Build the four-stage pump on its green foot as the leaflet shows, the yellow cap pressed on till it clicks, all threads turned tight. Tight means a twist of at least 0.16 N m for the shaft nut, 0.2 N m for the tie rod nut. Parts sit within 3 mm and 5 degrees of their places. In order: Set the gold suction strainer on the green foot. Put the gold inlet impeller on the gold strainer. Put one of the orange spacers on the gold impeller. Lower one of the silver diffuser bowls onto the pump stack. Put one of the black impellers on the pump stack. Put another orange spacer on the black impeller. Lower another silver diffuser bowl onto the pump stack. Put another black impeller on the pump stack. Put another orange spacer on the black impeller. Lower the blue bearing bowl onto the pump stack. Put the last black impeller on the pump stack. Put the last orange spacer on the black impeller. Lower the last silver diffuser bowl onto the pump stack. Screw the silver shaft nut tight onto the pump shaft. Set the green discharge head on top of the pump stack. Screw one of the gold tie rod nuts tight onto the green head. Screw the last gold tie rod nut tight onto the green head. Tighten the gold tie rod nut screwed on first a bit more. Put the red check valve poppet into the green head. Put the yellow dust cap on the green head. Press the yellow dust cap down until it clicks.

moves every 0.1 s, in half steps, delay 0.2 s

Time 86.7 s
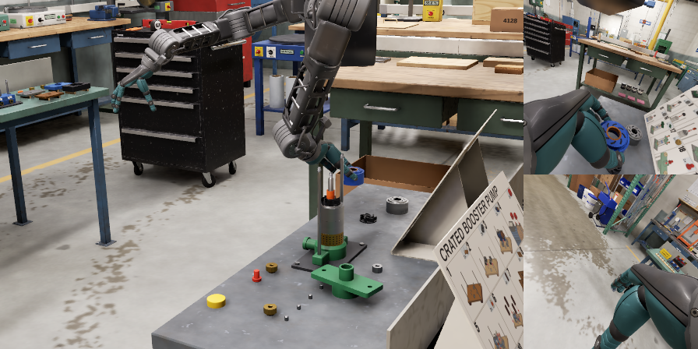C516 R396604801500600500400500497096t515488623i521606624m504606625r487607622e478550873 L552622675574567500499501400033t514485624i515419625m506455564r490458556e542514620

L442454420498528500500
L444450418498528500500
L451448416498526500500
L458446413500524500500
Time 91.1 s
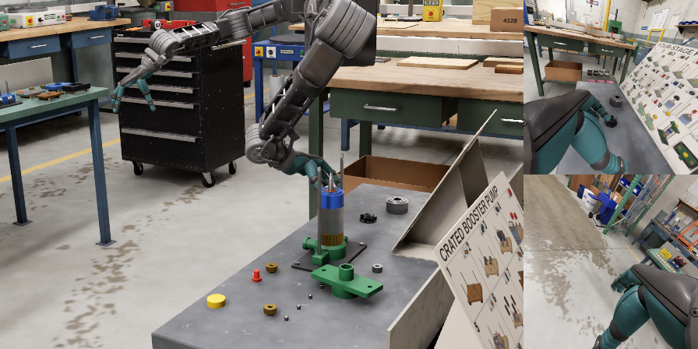C516 R396604801500600500400500497096t515488623i521606624m504606625r487607622e478550873 L543630661561574472458500409047t515496625i515411625m506456574r490460566e542527619

L574554563504492509500
L565558559504494509500
L547552547503496507500
L530542533
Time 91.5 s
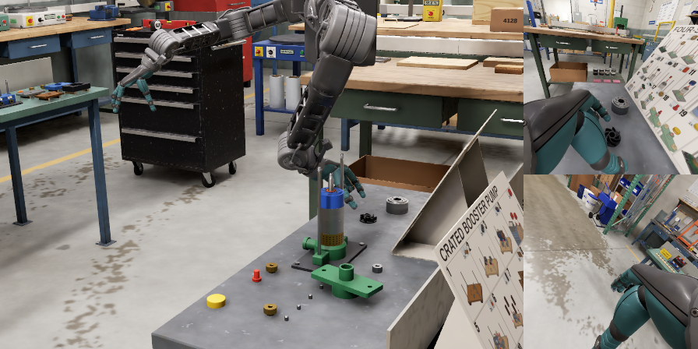C516 R396604801500600500400500497096t515488623i521606624m504606625r487607622e478550873 L559641674558579477463500407047t515496625i515411625m506456574r490460566e544531619

L513524517500498502500
L503508507
hold
hold
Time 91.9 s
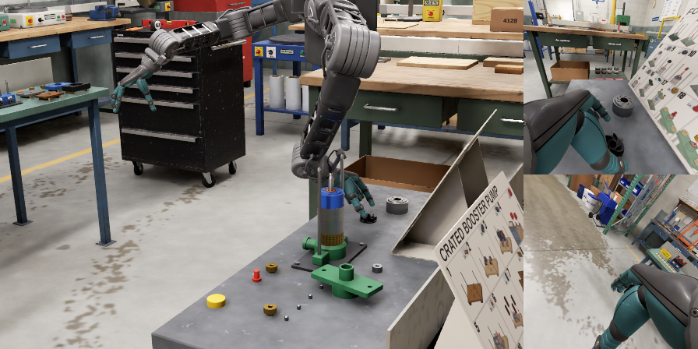C516 R396604801500600500400500497096t515488623i521606624m504606625r487607622e478550873 L564648680556580479465500406047t515496625i515411625m506456574r490460566e547540620

L500518498t500495500i500506500
L500534498t500489500i500512500
L502532500i500512500
L500516502t500490500i500512500
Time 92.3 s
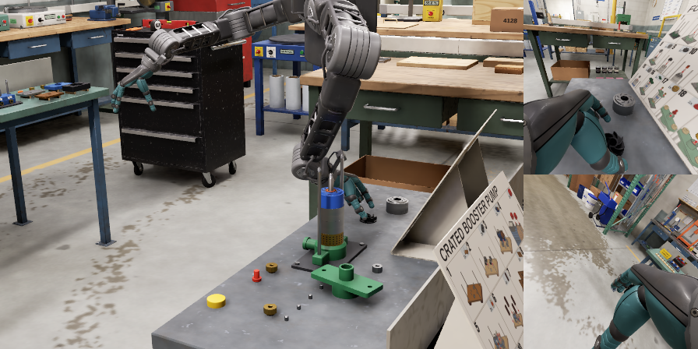C516 R396604801500600500400500497096t515488623i521606624m504606625r487607622e478550873 L564650680556580479465500406043t515493625i515415625m506456574r490460566e547541620

Lt500491500i500505500
Lt500491500i500505500
Lt499501499
Lt499496499i501510498m500500498r500499498
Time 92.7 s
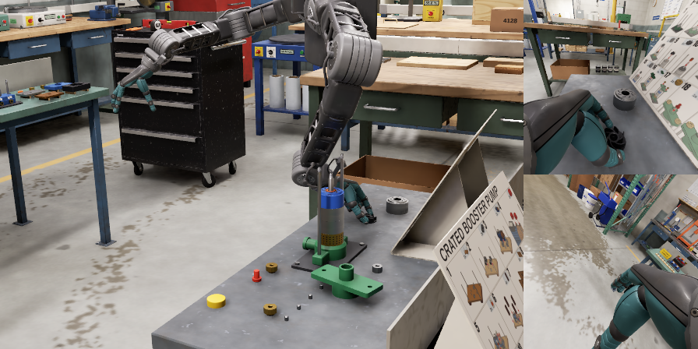C516 R396604801500600500400500497096t515488623i521606624m504606625r487607622e478550873 L564653680556580479465500406026t516483625i515426626m506456574r490460566e548545621

Lt500491498i502515497m500500497r500500497
Lt500494499i501507498m500500497r500500497
L500498498t500495499i500504499m500500497r500500497
L500482500m500500497r500500497
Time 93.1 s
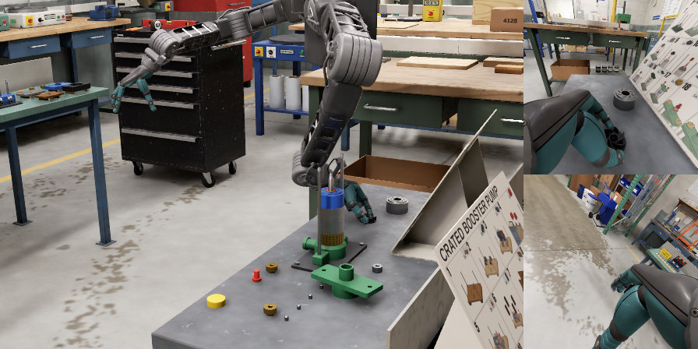C516 R396605801500600500400500497096t515488623i521606624m504606625r487607622e478550873 L564653680556580479465500406025t516483624i516430625m506456572r490460564e548545621

L495464497t500494499m500500497r500500497
L481454486t501492499i501507499m500500497r500500497
L462456469t500491499i501508499m500500497r500499497
L443454451502502500500t500490499i501510498m500500497
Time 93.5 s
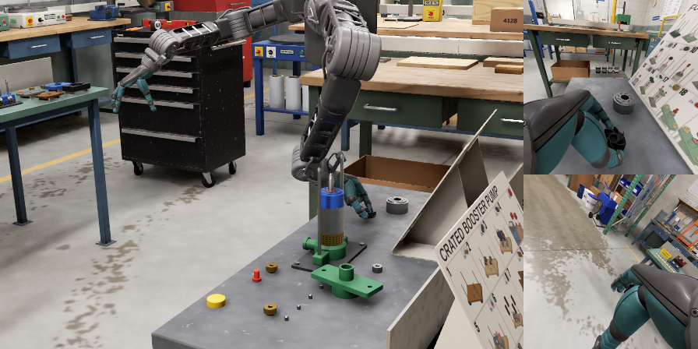C516 R396605801500600500400500497096t515488623i521606624m504606625r487607622e478550873 L564650680556580479465500406026t516484624i515429625m506456568r490460560e547541620

L432448438502504498500t500488498i501512497m500500497r500499498
L429442429500506498500t501493500i501507499m500499498r500499498
L432440428498508500500t501492499i501508498m500499498
L438436427500508500500t501490499i502510498r500499499
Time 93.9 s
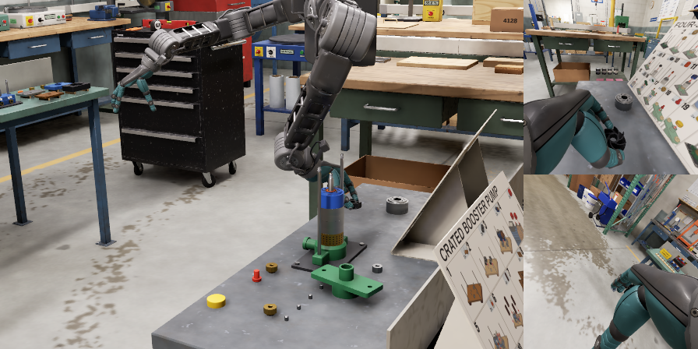C516 R396604801500600500400500497096t515488623i521606624m504606625r487607622e478550873 L552638670556580479463501407025t516483624i515430625m507456564r490458557e544530619

L442432426500508500500t500488498i501511498
L449426425500508500500t500486497i501512497
L455424425500510498500
L461424424498508498500t501483497i502516496
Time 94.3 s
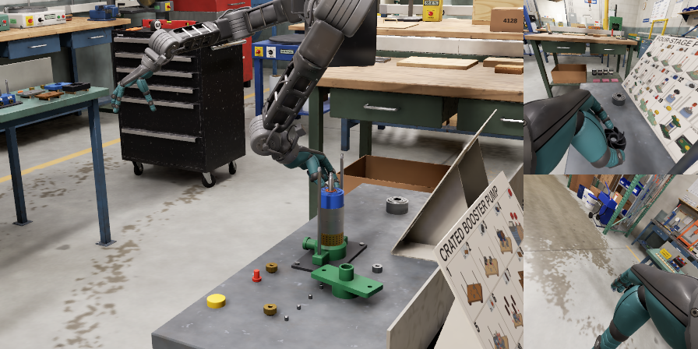C516 R396604801500600500400500497096t515488623i521606624m504606625r487607622e478550873 L539625655554580475458500409026t516483624i515430625m507455563r490457556e542517619

L468424423498508500500
L480428424500508500500t500486498i502514497
L491436426500506500500t500488499i502512498e504442521
L506454436500504498500t500486498i502514497e504454517
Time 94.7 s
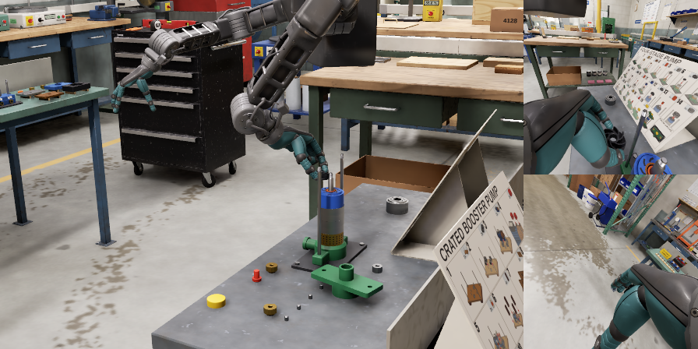C516 R396604801500600500400500497096t515488623i521606624m504606625r487607622e478550873 L531609639552580472453500412025t516482624i515430625m507455563r490457556e542504622

L515470448498504500500t500491499i501509499e503466515
L527488461t500492499i501507499m500500501
L529500469r500500501
L520504484500502498500t500493499
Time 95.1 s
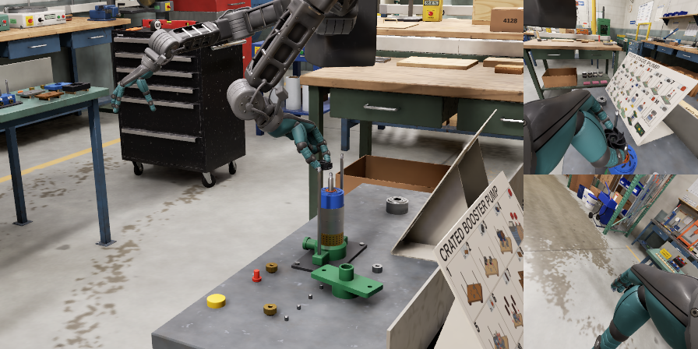C516 R396604801500600500400500497096t515488623i521606624m504606625r487607622e478550873 L532600627551580470450500414026t516483624i515429625m507455563r490457556e544494626

Lm500500501
hold
hold
L502512498
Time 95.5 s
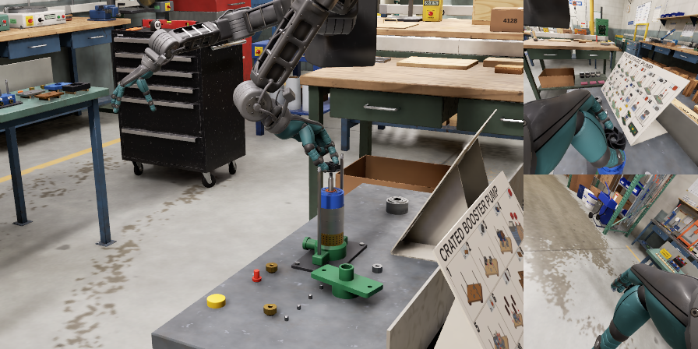C516 R396604801500600500400500497096t515488623i521606624m504606625r487607622e478550873 L535601624552580470449501414026t516483624i515429626m506455564r490457556e544492627

L502522498
L502528498
L500528500
L500530500
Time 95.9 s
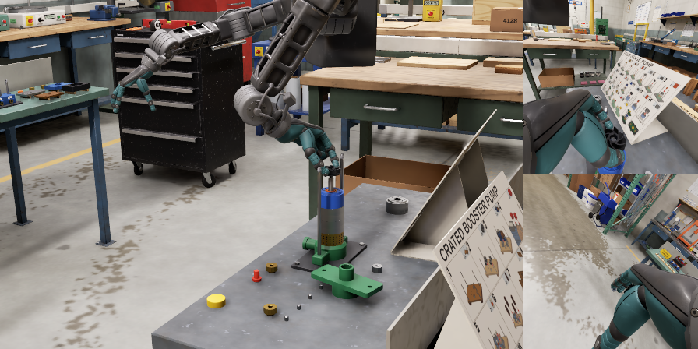C516 R396604801500600500400500497096t515488623i521606624m504606625r487607622e478550873 L535604624552580470449501414026t516483624i515429626m506455564r490457556e544494626

L500532500
L500532500
L500528500
L500518500500500502500
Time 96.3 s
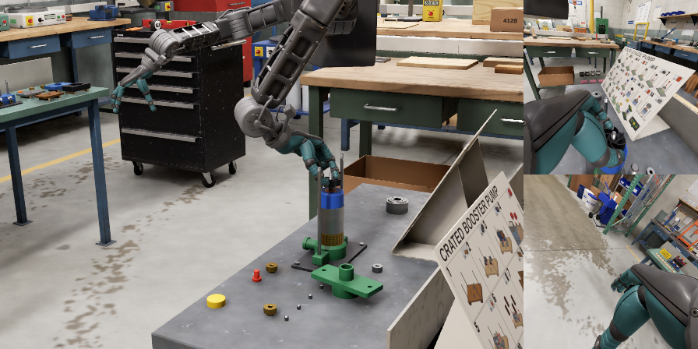C516 R396604801500600500400500497096t515488623i521606624m504606625r487607622e478550873 L536610624552580470449501414026t516483624i515429626m506455564r490457556e543499624

hold
hold
Lt500491499i501510498
Lt500492499i501508498
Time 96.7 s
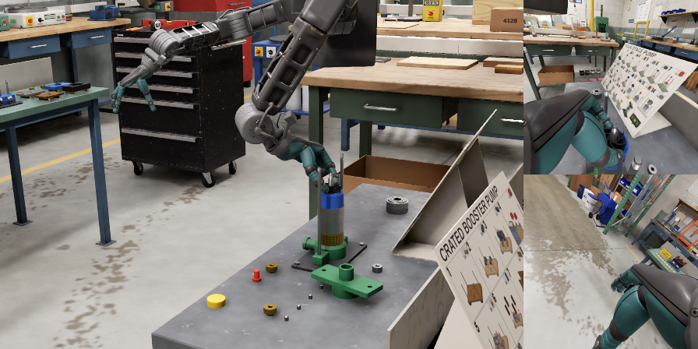C516 R396605801500600500400500497096t515488623i521606624m504606625r487607622e478550873 L535613624551580470449500414026t516483624i515429625m506455564r490457556e543502623

Le489496502
Lr500500501e479490504
L498500500i501508499e474488505
Lt500495499i501505499e479490504
L500498500t500499500i500502500r500500499
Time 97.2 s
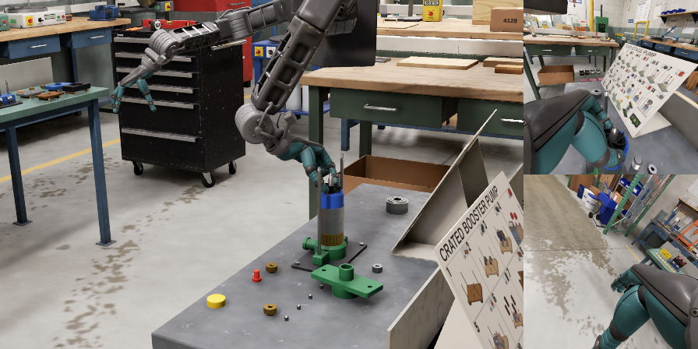C516 R396604801500600500400500497096t515488623i521606624m504606625r487607622e478550873 L535613624552580470449500414026t516483624i515430625m506455564r490457557e541501623

Lt500502500i500499500r500500499
L500498500t500503500i500497500
L498494502t500505500i500494500
L486478507t500505500i500491500m500501505r500502504
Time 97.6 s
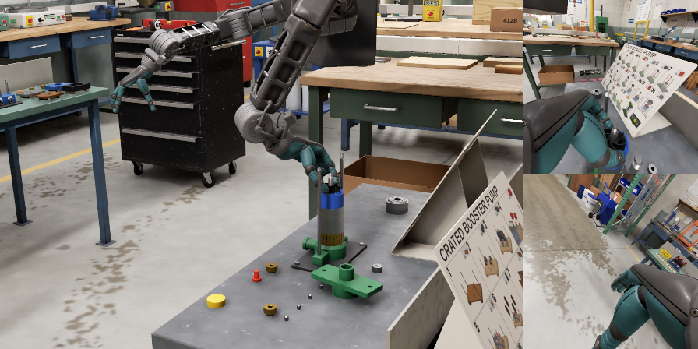C516 R396605801500600500400500497096t515488623i521606624m504606625r487607622e478550873 L535613624551580470449500414028t516485624i515428625m506455564r490457556e538500624

L472458514500496502500t500501500i500494500m500500506r500502506
L457432519503484507500m500500506r500502506
L449416520506472510500m500500505r500501505
L448412513507466514500m500501504r500500504e525444528
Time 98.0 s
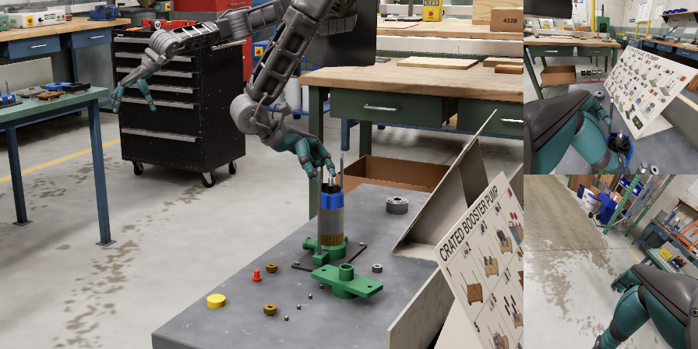C516 R396605801500600500400500497096t515488623i521606624m504606625r487607622e478550873 L533608625551580470450500414036t515489624i515420625m506456568r490459560e538497625

L453418508505464515500e529448529
L460424504505462515500e533456528
L464430498505462515500e538468523
L467436491503462515500e554484516
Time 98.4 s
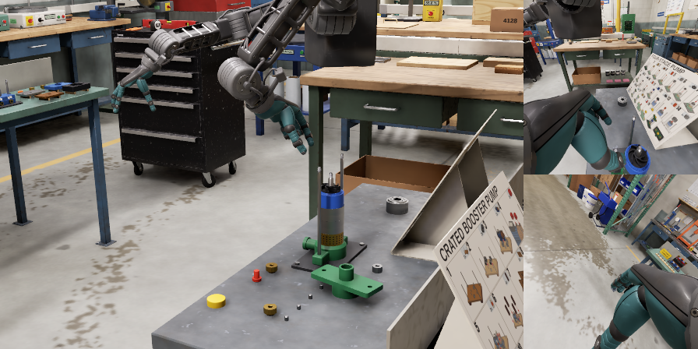C516 R396605801500600500400500497096t515488623i521606624m504606625r487607622e478550873 L521590629548587486473499404034t516488624i515420625m506457574r490460566e544485630

L470438487501462516500e568502509
L475442484501462516500e575514504
L478444481501462516500e571518505
L478448477499464514500e567522504
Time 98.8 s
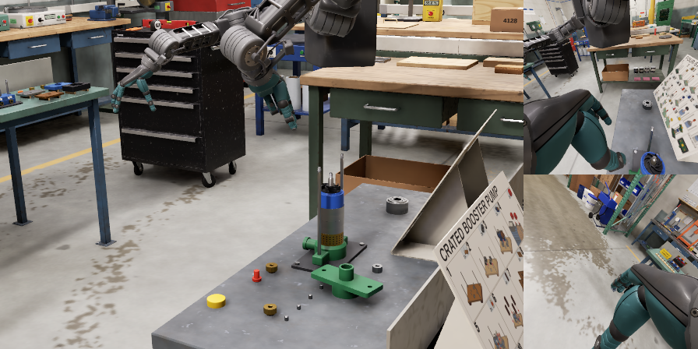C516 R396604801500600500400500497096t515488623i521606624m504606625r487607622e478550873 L514576628540592499499500400034t516488624i515420625m506457574r490460566e554482633

L479450473497464516500e564528506
L482452469495464515500e562532505
L487456466495462515500e558534506
L490460463495462513500e554536506
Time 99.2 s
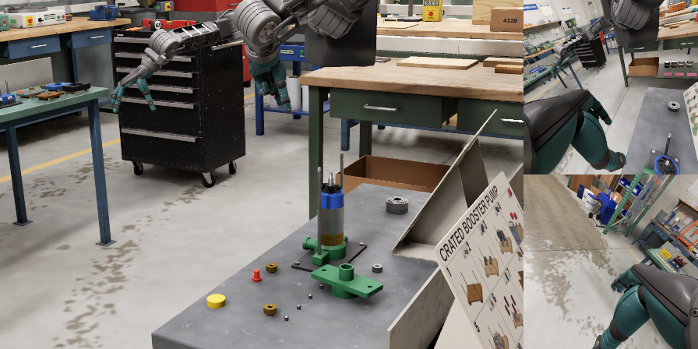C516 R396605801500600500400500497096t515488623i521606624m504606625r487607622e478550873 L510566624528596507525500403034t516488624i515420625m506457574r490460566e568486634

L490464461493462513500e550538507
L493468458491462512500e546542506
L496470454491464512500e542544505
L498474453491464512500e540548505
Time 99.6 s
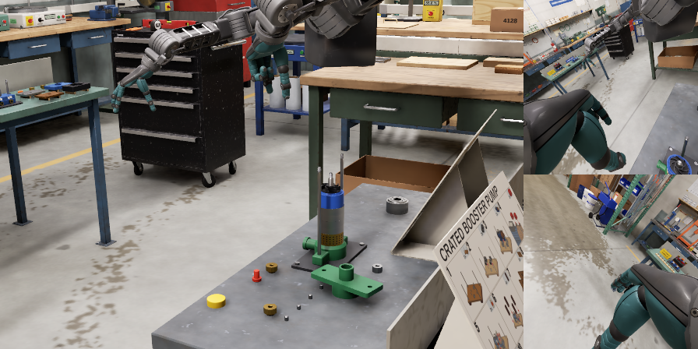C516 R396605801500600500400500497096t515488623i521606624m504606625r487607622e478550873 L507558616516598509550500414034t516488624i515420625m506457574r490460566e580493635

L500478451489462512500e538546506
L503484449490462510500e533538509
L505488448488462510500e526522512
L507494448488462510500e526520514
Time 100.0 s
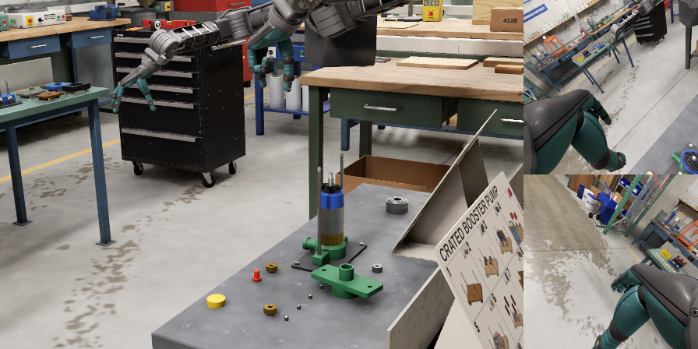C516 R396604801500600500400500497096t515488623i521606624m504606625r487607622e478550873 L506553606506600506571500430034t516488624i515420625m506457574r490460566e588503636

L510496447486462507500e524518513
L510498447486462507500
L511502447487462505500
L513506448487462505500
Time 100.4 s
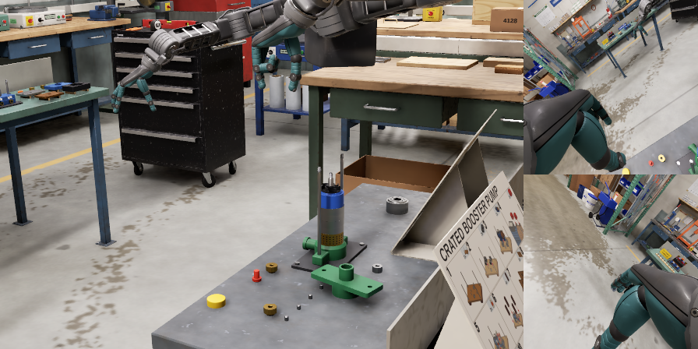C516 R396605801500600500400500497096t515488623i521606624m504606625r487607622e478550873 L507551595499600498587500451034t516488624i515420625m506457574r490460566e593507638

L515510448487462505500
L515514448485462503500
L517518449485462501500
L517520449485462501500
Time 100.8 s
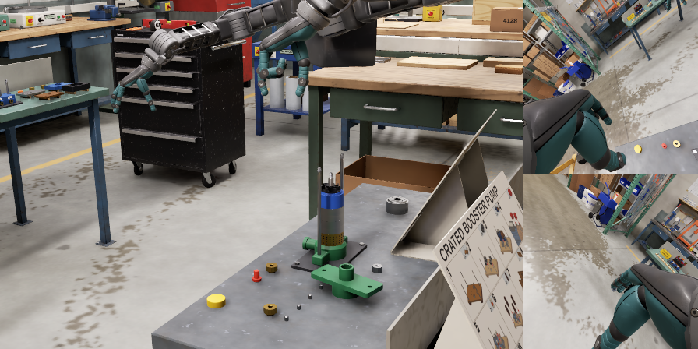C516 R396604801500600500400500497096t515488623i521606624m504606625r487607622e478550873 L509553584497599489597500477034t516488624i515420625m506457574r490460566e597507642

L519522449485462501500
L522526447486462499500e499470512
L524530448486462499500e492464508
L524534448486462497500
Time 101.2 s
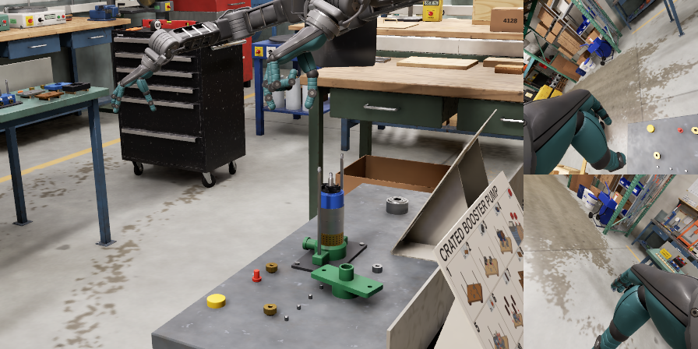C516 R396604801500600500400500497096t515488623i521606624m504606625r487607622e478550873 L512556574500598480600500500034t516488624i515420625m506457574r490460566e599504644

L523536450486462497500
L525540450484462497500
L528546449485462495500
L530550447487462493500
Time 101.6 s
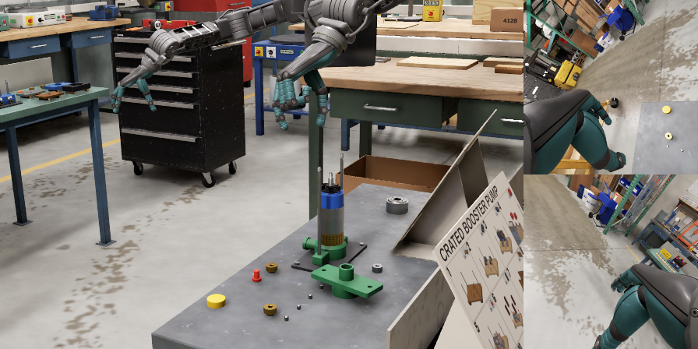C516 R396605801500600500400500497096t515488623i521606624m504606625r487607622e478550873 L517563563508596472596500527034t516488624i515420625m506457574r490460566e596496645

L530550447487464493500
L526546456489468494500e405448475
L524542466491474494500e418470474
L523540470493476494500
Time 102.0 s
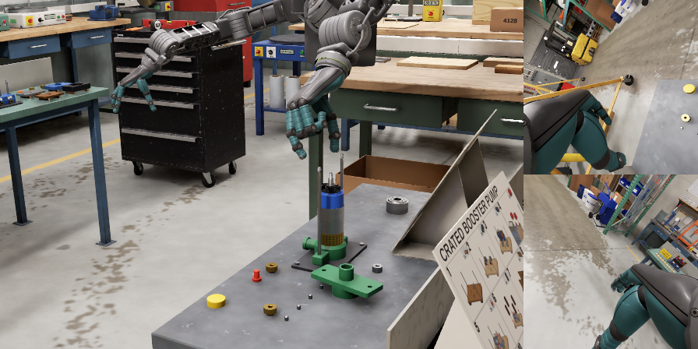C516 R396605801500600500400500497096t515488623i521606624m504606625r487607622e478550873 L523573552520592467586500551034t516488624i515420625m506457574r490460566e582484642

L529552461492474492500
L537570451490468492500
L542584446488464489500
L544590448488464489500
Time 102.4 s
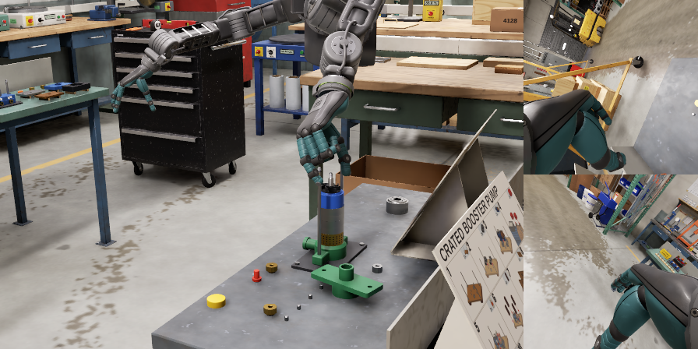C516 R396604801500600500400500497096t515488623i521606624m504606625r487607622e478550873 L529584543532589467573499568034t516487624i515420625m506457574r490460566e570483637

L543594452488468487500
L546598457490472488500
L547600461492478488500
L546602465494482490500
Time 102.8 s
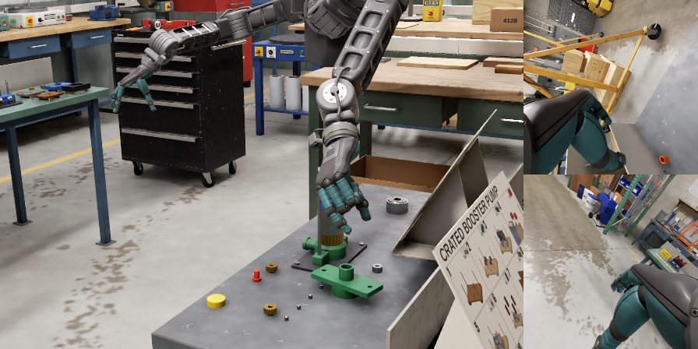C516 R396604801500600500400500497096t515488623i521606624m504606625r487607622e478550873 L539602533546583470556499583034t516487624i515420625m506457574r490460566e569501627

L545604471495490493500
L546606475497500497500
L545604481498506500500
L540600484500506502500
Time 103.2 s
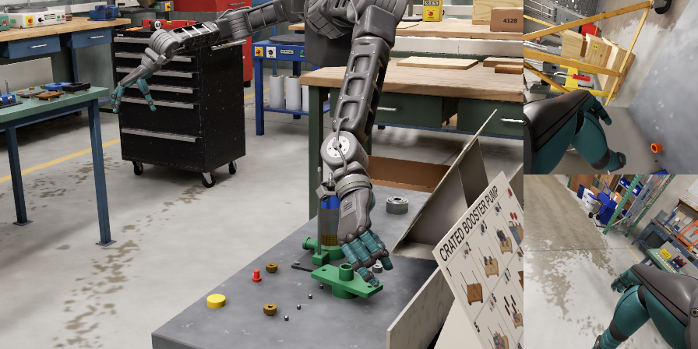C516 R396604801500600500400500497096t515488623i521606624m504606625r487607622e478550873 L549623526554579472547499588034t516487624i515420625m506457574r490460566e559517621

L529586490500504502500
L517568496
L513544499
L506520499
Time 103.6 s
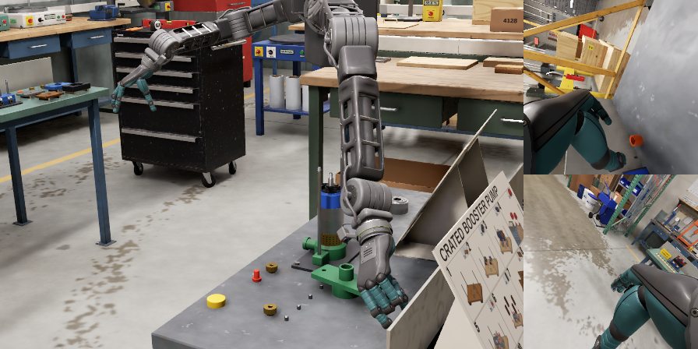C516 R396604801500600500400500497096t515488623i521606624m504606625r487607622e478550873 L556643524552580470550499586034t516487624i515420625m506457574r490460566e546535619

hold
hold
L500502500t499499500i500501500
L502520500500502500500t499495500i500505500
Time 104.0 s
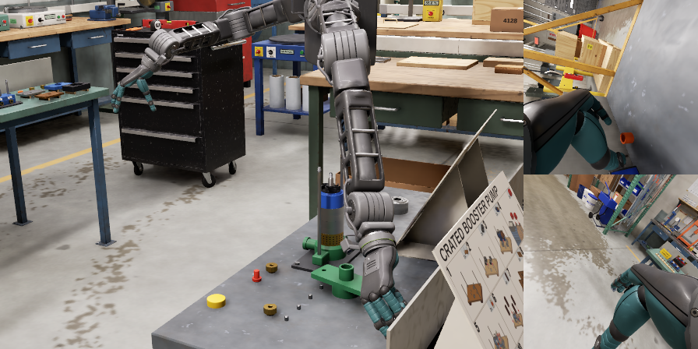C516 R396604801500600500400500497096t515488623i521606624m504606625r487607622e478550873 L558647523552580470550500586034t516487624i515420625m506457574r490460566e543542620

L504538499
L504536501t500495500i500505500
L502520502t500496500i500505500
L500504498500500500500t500496500i500505500
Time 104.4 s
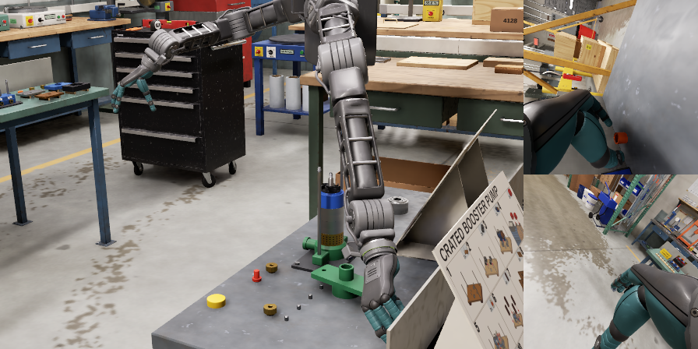C516 R396605801500600500400500497096t515488623i521606624m504606625r487607622e478550873 L558651523552580469551500586028t515483624i515424625m506457574r490460566e542547621

Lt500496500i500505500
L500500500t500496500i500505500
Lt500496500i500505500
Lt500496500i500505500
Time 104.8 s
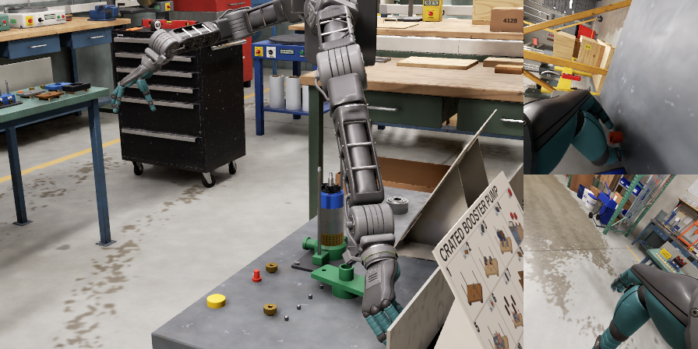C516 R396604801500600500400500497096t515488623i521606624m504606625r487607622e478550873 L558653523552580470551500586021t515479624i515430626m507457574r490460566e542551623

Lt500496500i500506500
Lt500496500i500506500
Lt500496500i500506500
Lt500495500i501506500
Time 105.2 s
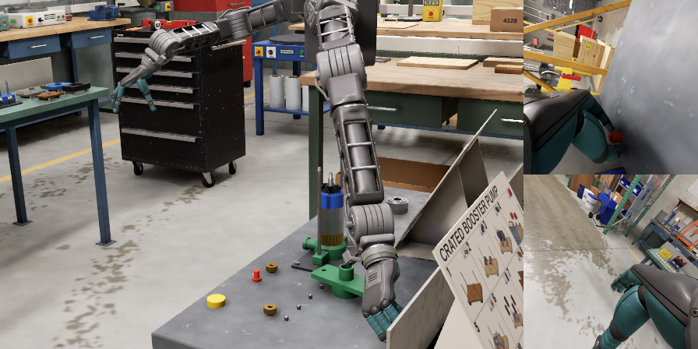C516 R396604801500600500400500497096t515488623i521606624m504606625r487607622e478550873 L558653523552580470551500586013t515474624i515436626m507457574r490460566e542551623

Lt500495500
L500496500t500499500i500502500
L502480502t501496499i501506498
L501462504500504500500t501492497i502510496m500500497r500500497
